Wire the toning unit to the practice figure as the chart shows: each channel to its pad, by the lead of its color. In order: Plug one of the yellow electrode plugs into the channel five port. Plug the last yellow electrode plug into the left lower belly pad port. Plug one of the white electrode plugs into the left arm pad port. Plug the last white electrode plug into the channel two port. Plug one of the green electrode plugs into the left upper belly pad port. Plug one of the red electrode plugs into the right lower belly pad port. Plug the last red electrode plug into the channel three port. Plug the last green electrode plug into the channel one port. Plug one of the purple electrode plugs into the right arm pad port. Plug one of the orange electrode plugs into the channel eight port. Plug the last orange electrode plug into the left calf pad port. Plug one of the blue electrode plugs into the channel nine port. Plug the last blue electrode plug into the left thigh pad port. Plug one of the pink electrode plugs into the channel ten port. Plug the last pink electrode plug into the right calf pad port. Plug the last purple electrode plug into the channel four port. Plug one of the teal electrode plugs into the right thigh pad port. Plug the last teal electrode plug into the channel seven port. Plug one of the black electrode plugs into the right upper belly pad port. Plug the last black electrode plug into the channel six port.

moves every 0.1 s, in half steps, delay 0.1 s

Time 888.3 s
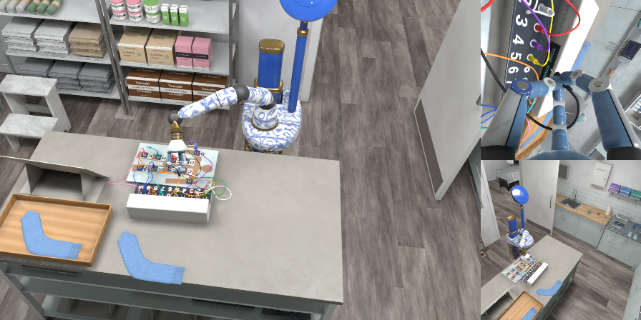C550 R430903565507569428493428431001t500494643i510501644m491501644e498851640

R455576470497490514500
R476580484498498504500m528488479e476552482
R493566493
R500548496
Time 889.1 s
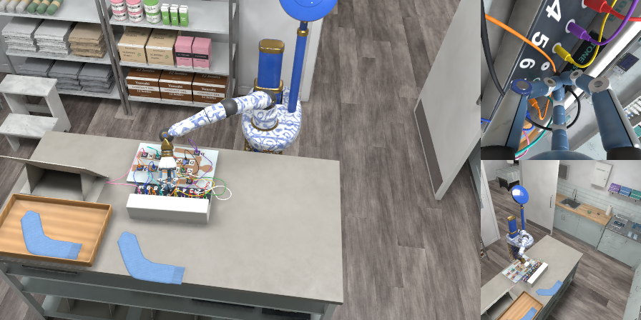C550 R421925559506568427505427432001t500495643i510501644m491501644e490864637

R500500500
R498502498
R494506499
R494508499500500502500
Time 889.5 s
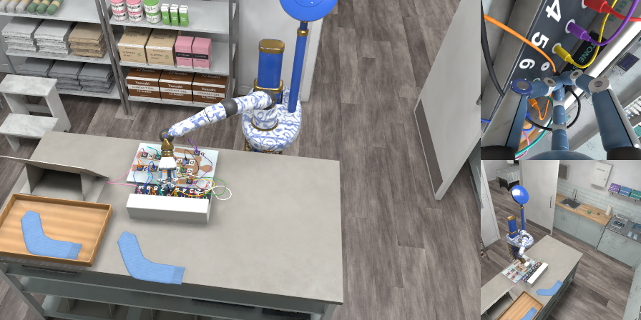C550 R421925559506568427505427432001t500495643i510501644m491501644e489865637

R494508499
R496506498
R498506500
R500504500
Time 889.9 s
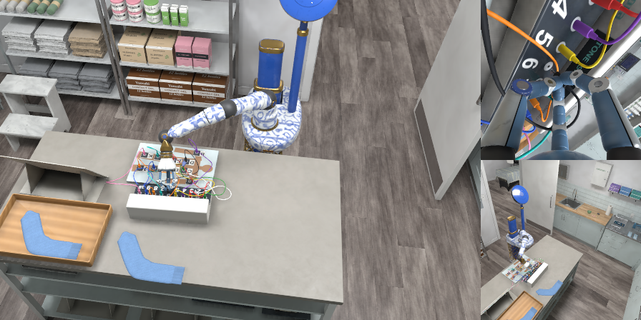C550 R420927559505568427505427432001t500495643i510501644m491501644e489866636

R500502500
R500502500
hold
R500502500
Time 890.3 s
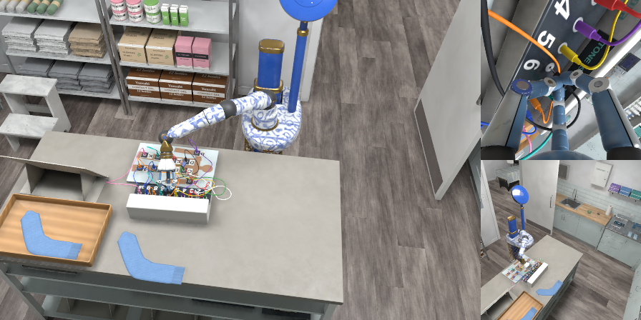C550 R420927559505568427505427432001t500495643i510501644m491501644e489867636

hold
R500502500
hold
hold
